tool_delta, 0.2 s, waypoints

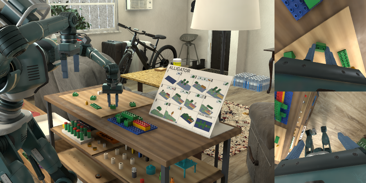R -274 263 1242, 0 100 0, -18 0 -98, 110. L -145 552 1685, 0 100 1, -100 0 9, 30. Base. Camera 590, 0 27 96, 100 1 0

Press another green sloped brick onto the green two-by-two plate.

R500500500 L527487478500500483470 B500500500
